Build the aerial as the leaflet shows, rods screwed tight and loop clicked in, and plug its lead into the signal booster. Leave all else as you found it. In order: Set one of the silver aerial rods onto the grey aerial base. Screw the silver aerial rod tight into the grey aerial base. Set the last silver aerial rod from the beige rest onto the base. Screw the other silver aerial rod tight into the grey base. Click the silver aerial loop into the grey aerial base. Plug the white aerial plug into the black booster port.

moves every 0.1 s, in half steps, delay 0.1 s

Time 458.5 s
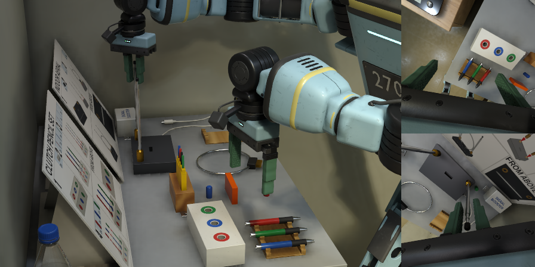C524 R456650667500600500407500536020e528605692 L522651530501600500456500590110e578605477

R500500500499392499500
R500500500499392499500
R501500501499390499500e499492501
R500500500499392499500
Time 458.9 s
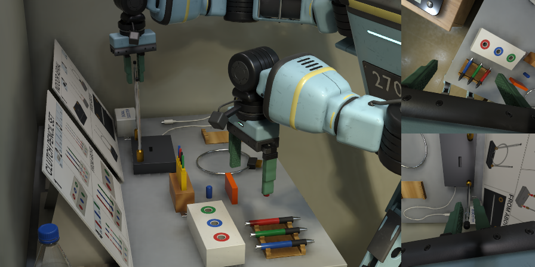C524 R456650667501600500410501456020e528605692 L522651530501600500456500590110e578605477

R500500500499392499500
R500500500499390499500
R501500501499390499500
R501500501499398499487
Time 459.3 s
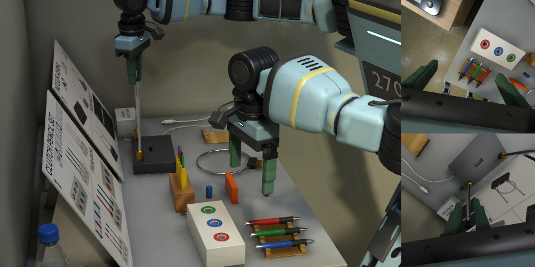C524 R456650667501600501472501404020e528605692 L522651530501600500456500590110e578605477

R500500500500436500500
R500500500500478500500
hold
R500500503500508500500
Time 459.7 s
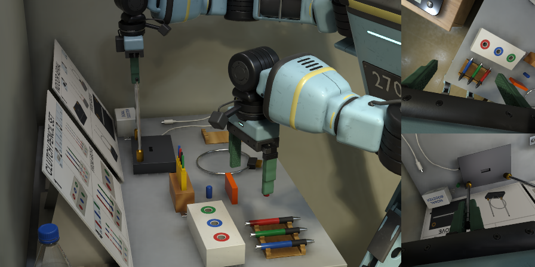C524 R456650667500600500510500401008e528605693 L522651529501600500456500590110e578605477

R500500503501546501497
R499500501503588500500e503496500
R499500501504608501500
R500500503504612501500
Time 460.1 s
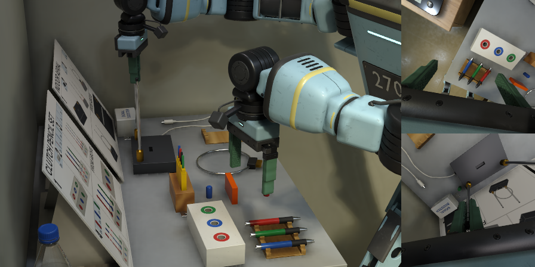C524 R456650667501600499467500406007e528604693 L522651529500600500456500590110e578605477

R500500503504610501500
R500500503504610501500
R501500501506610500500
R501500501504612499500e499496499
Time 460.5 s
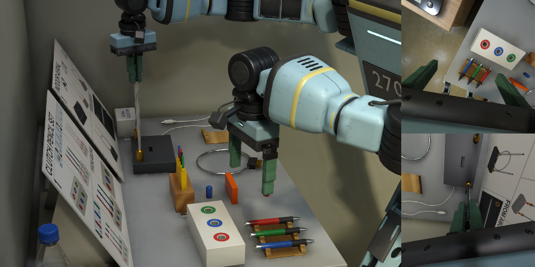C524 R456650667500600499408499462007e528605693 L522651529501600500456500590110e578605477

R501500501504610499500
R501500501504610499500
R501500501504612499500
R501500501503610500500
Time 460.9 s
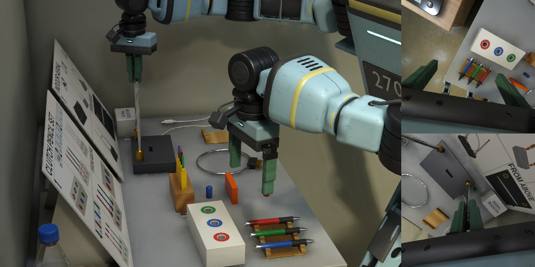C524 R456650667499600499410500543007e528605693 L522651529501600500456500590110e578605477

R501500501503610500500
R500502500501610499500
R499502501503610500500e499496499
R500502500503604500500
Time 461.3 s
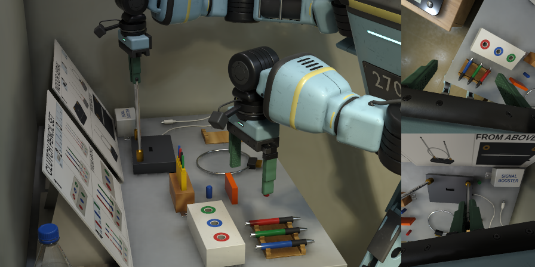C524 R456650667500600499471500596007e528606693 L522651530501600500456500590110e578605477

R500502503503572500500
R499500501503534500521
R499500501501512501500
hold
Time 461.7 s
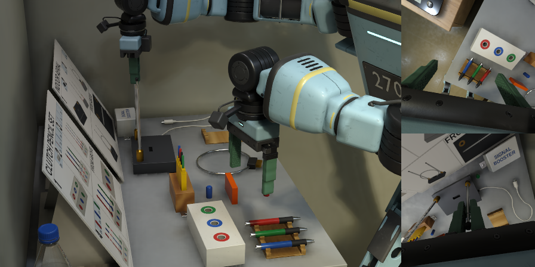C524 R456650668500600500515500599017e528605693 L522651530501600500456500590110e578605477

hold
hold
hold
R514504497497488517510
R525508494496478535500
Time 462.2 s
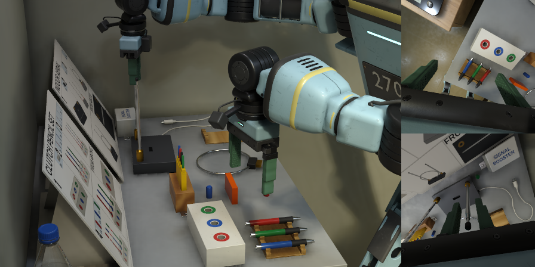C524 R456650667497600500515501599028e528605693 L522651529501600500456500590110e578605477

R531510494495474542500
R525520491493472544500
R507552493495472542500
R490584499495474540500
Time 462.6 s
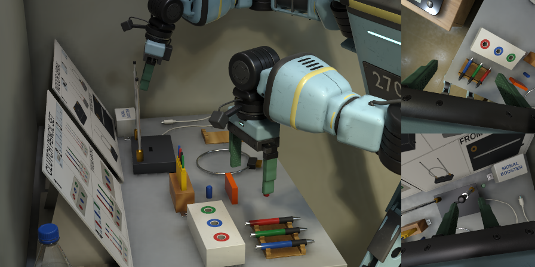C524 R461654666466594494494504600038e544600707 L522651530500600500456500590110e578605477

R482604502495476540500
R480606503495476540500
R483590503495478534500
R487574502495482528500
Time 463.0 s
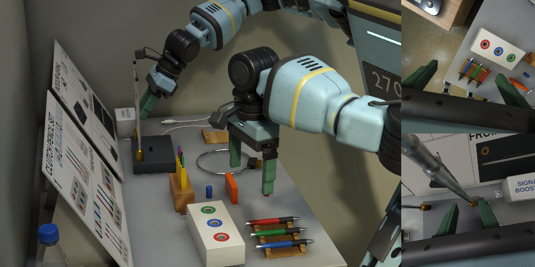C524 R457675667443581484476502597038e549599711 L522651530501600500456500590110e578605477

R487566502497484525500
R493548499497488517500
hold
R500502500
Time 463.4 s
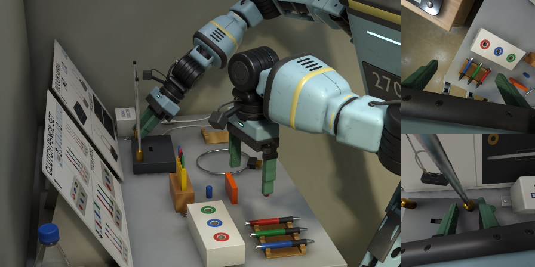C524 R455687667434571476466500594038e547604709 L522651530501600500456500590110e578605477

hold
hold
R497500500501500501500
R493500501501500501462
hold
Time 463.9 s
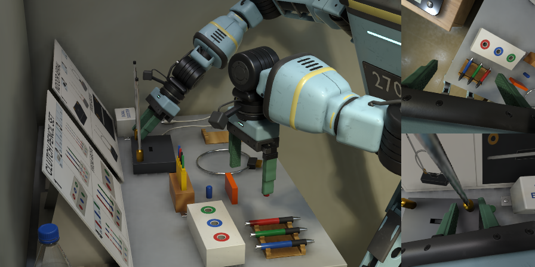C524 R455687667434571476466500594038e547604709 L522651530501600500456500590110e578605477

hold
hold
hold
R500500500500510500500
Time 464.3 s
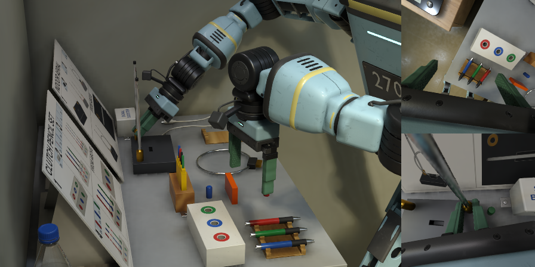C524 R454687667433571476466499594017e547605709 L522651530501600500456500590110e578605477

R499500501500524500500
R499500501500532500500
R499500501500534500500
R499500501501534501500
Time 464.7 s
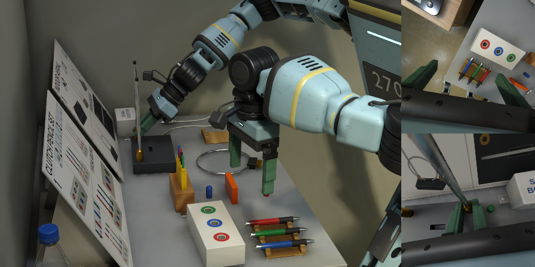C524 R454687667431571486480500598017e546606709 L522651530501600500456500590110e578605477

R499498501501534501500
R499498501501534501500
R499498501500536500500
R500498500500536500500e479516482
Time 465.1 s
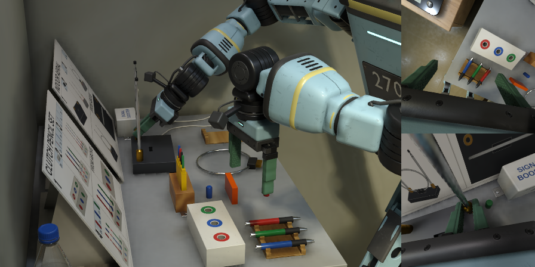C524 R454687668429571504506499600017e544609707 L522651530501600500456500590110e578605477

R500498500501534501500
R499498499501534501500
R500500500501534499500
R500500497501526499500
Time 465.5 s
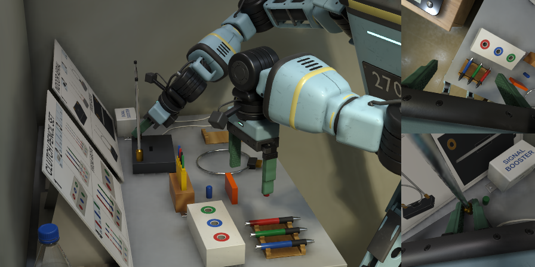C524 R454687668433570523532500595017e540613703 L522651530501600500456500590110e578605477

hold
R501500496
hold
R501498499500500500514
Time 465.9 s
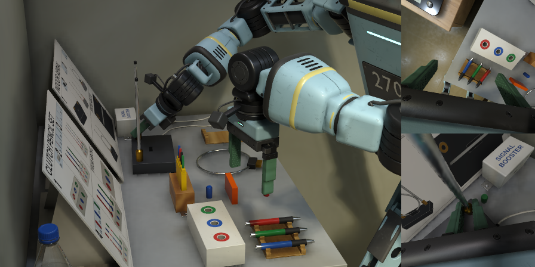C524 R454687668436571530542500591016e538615701 L522651530501600500456500590110e578605477

hold
R501500499
hold
hold
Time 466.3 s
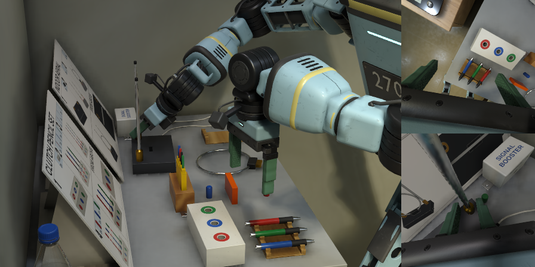C524 R454687668436570530542500591030e538615701 L522651529501600500456500590110e578605477

R518488496500498497500
R547468490499496493500
R572468492497492480500
R592486498494486466497
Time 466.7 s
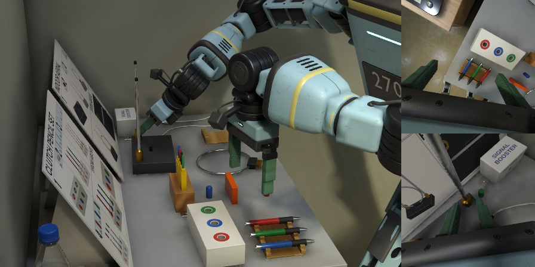C524 R461683667438573528540499591030e540612703 L522651529501600500456500590110e578605477

R587498479491486458500
R569504450490488456500
R553506423487492456500
R547504406485494455500
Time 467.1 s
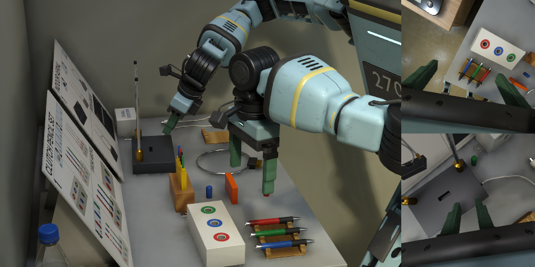C524 R478682660460590518530494595027e544606707 L522651530501600500456500590110e578605477

R557504408485496455500
R573502417485496455500
R588502427484496456500e479512479
R596500434484496456500
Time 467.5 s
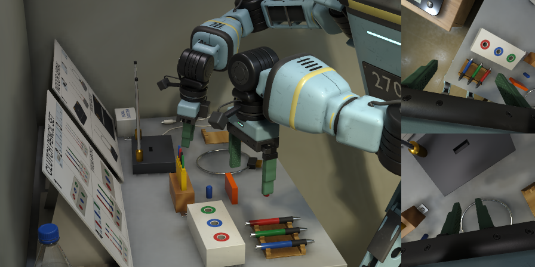C524 R492683641492599506525496597027e537612701 L522651529501600500456500590110e578605477

R598498437484496456500
R598498437484496456500
R569500456490498468500
R530500481
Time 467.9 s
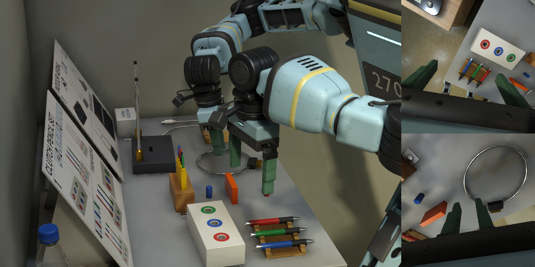C524 R513683627523597495521500598027e534615697 L522651530501600500456500590110e578605477

R506500497
hold
hold
hold
R492526503500502500494
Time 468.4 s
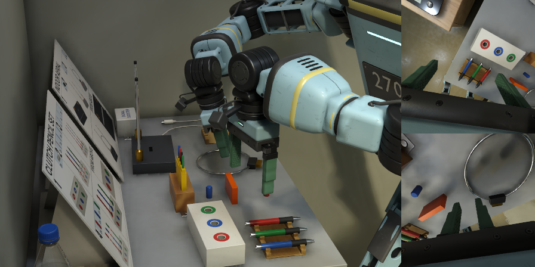C524 R514683626526597495521500598027e534616696 L522651530501600500456500590110e578605477

R482550507500504500500
R480556509
R485552507499502501500
R490544504
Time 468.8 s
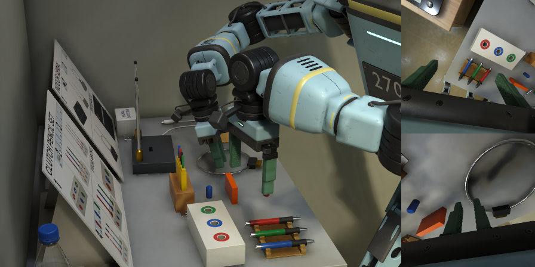C524 R511693627526596494523500597021e533619695 L522651530501600500456500590110e578605477

R496536501
R499522501
R500510500
hold
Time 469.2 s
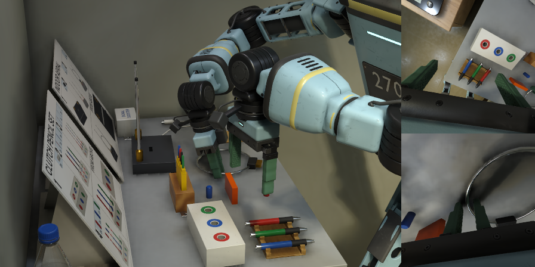C524 R510699628525597493524500597021e533622694 L522651529500600500456500590110e578605477

hold
R500506500500502500479
hold
hold
hold
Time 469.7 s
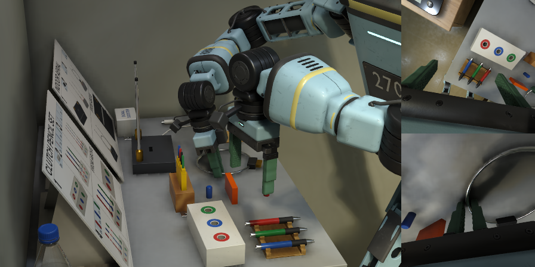C524 R510699628525597493525501597007e533622694 L522651529500600500456500590110e578605477

hold
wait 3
R501478501
R499450501503498503500
R490432502502498513500
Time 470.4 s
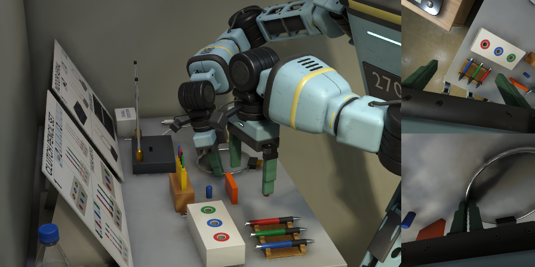C524 R510698628525597493524500597006e534621694 L522651530501600500456500590110e578606477

R483432503502496524500
R475432506503494537500
R469436506503492545500
R466440506503492548500
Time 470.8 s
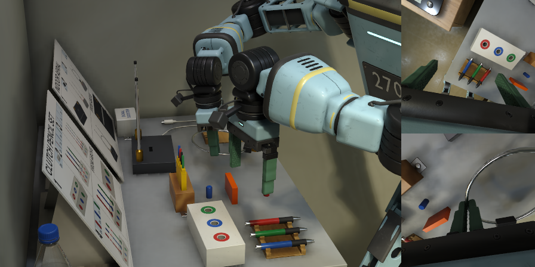C524 R507683629507600496521503598006e536614699 L522651530501600500456500590110e578605477

R466446506503492548500
R465456507503492548500
R462468507503492548500
R462480507502492549500
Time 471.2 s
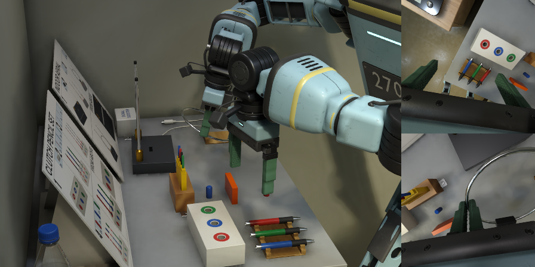C524 R499671630471596498513506599006e540608703 L522651530501600500456500590110e578605477

R462488507502492549500
R460492509505492549500
R462494507505492549500
R462494507502492549500
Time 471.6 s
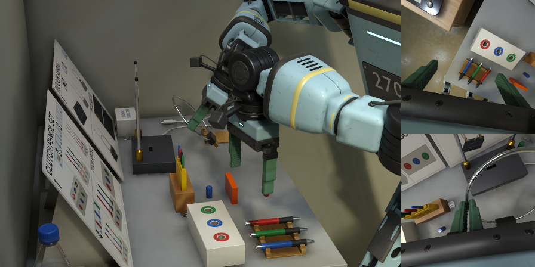C524 R491667632439579497504507600006e543607706 L522651530501600500456500590110e578605477

R462492507502492549500
R463490509505492549500
R465490507505492549500
R466490506503492551500e496520493
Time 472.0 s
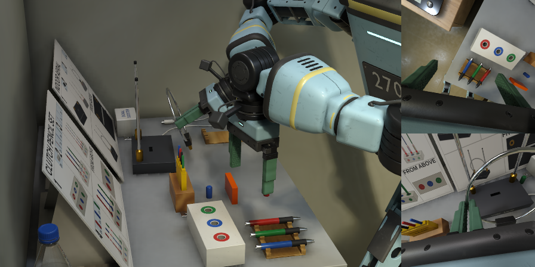C524 R483666634414551494496504600006e544610707 L522651530501600500456500590110e578605477

R470490505502492547500
R482492502502494530500
hold
hold
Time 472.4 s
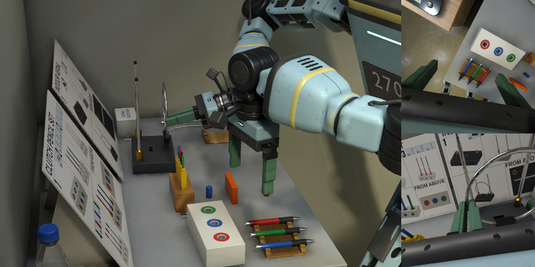C524 R477664635403523490490500599006e544614705 L522651530501600500456500590110e578605477

hold
R484500499
R470500499
R465502499
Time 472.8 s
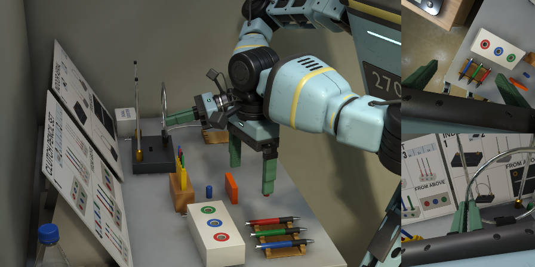C524 R475664635403522490490500599006e543614705 L522651530501600500456500590110e578605477

R466502497
R472504497
R479506499
R487504499
